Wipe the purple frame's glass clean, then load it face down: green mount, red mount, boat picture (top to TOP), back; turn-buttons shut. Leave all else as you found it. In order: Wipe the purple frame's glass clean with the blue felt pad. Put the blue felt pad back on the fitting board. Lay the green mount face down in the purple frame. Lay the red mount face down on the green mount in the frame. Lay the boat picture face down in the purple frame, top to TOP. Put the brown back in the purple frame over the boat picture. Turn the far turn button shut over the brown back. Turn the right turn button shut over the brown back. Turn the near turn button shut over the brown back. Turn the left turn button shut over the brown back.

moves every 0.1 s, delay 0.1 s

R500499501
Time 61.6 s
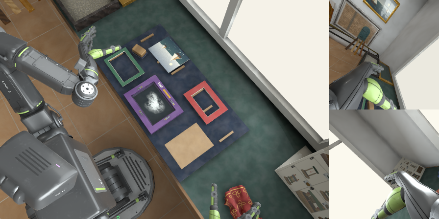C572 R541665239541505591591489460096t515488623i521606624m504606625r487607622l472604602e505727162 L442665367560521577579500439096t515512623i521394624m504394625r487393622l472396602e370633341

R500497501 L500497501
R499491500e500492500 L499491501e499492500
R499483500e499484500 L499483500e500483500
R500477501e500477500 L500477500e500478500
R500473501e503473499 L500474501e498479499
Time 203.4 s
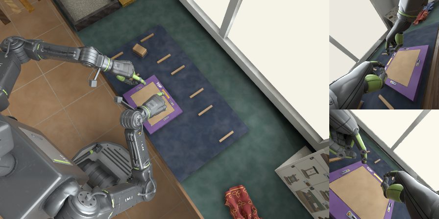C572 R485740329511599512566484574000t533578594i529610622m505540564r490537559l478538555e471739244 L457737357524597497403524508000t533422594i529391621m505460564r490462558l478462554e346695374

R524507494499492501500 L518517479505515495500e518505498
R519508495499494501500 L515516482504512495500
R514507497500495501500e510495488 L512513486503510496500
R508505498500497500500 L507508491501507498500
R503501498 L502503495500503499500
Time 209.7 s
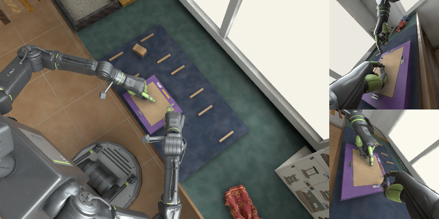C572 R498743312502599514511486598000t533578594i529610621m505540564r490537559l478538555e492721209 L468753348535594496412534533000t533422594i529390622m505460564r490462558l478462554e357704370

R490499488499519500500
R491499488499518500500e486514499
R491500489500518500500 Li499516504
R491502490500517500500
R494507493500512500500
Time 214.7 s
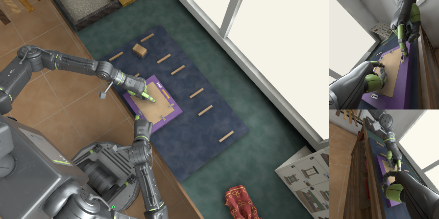C572 R466750305500599514499486599000t533578594i529610621m505540564r490537559l478538555e487724204 L468753348534594496412533533000t533422594i529390621m505460564r490462558l478462554e357704370

R512499506500492500500
R516500507499484500500
R517500508500481500500
R517500509500482500500 Li499516504
R516500510500482500500
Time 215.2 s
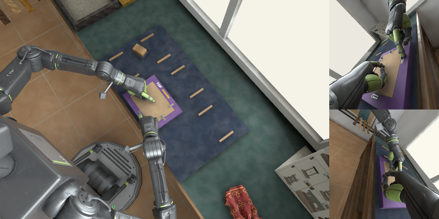C572 R472750308496599514475486596000t533578594i532608622m505540564r490537559l478538555e493718206 L468753348534594497412533533000t533422594i529390621m505460564r490462558l478462554e357704370

R515500512499482500500i497503500
R514499513500482500500
R513499514500482499500i496504499
R512500515500482499500i495504499
R510499516500482500500i493504499
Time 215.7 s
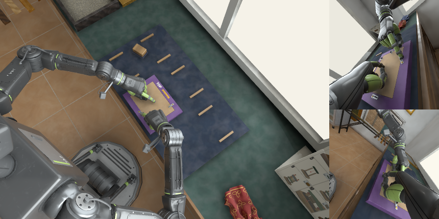C572 R479750314492599511442486580000t533578594i534607622m505540564r490537559l478538555e498715215 L468753348534594497412534533000t533422594i528391621m505460564r490462558l478462554e357704370

R508499517500483500500i493505498 Li500515504
R507499518500483499500i492504498
R506499518500483499500i492505498
R505499518500483499500i491505498
R503499518500483499500i491505498
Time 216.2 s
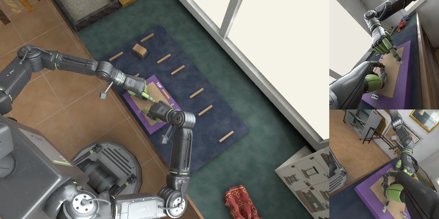C572 R482750321488599508417486555000t533578594i532608622m505540564r490537559l478538555e499715233 L468753348534594497412534533000t533422594i529391621m505460564r490462558l478462554e357704370

R501498518500484500500i490505498
R499498512500490500500
hold
hold
Ri500506498 Li498514504
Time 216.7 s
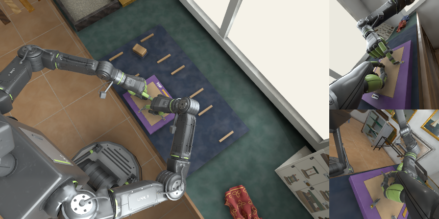C572 R484750327487599505408486537000t533578594i522608622m505540564r490537559l478538555e498713247 L468753348535594496412534533000t533422594i530391621m505460564r490462558l478462554e357704370

R498499500i501506498
R501497497i502507498
R503494494i503507497 L496507501
R502484495500502500500i503505498 L496497501
R500476498501504500500i503503498 L495485502
